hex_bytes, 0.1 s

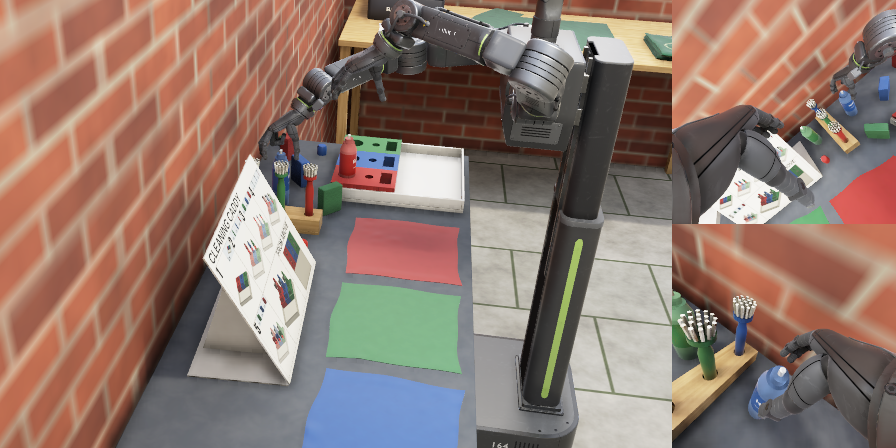R -102 856 1818, 2 94 -34, -100 0 -4, 65, tips 12 0 105, 20 78 105, 5 78 105, -8 34 55, -18 33 50. L 77 609 1611, 0 100 0, 99 0 -15, 81, tips 13 10 103, 18 -89 104, 3 -90 105, -11 -90 102, -24 -88 86. Base. Camera 996, 2 50 87, 100 -4 0

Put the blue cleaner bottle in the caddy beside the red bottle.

7E77FB837800800800307800800800800800800800800800800800800800800800800800800800800800000800800800800800800800800800800800800800800800800800800
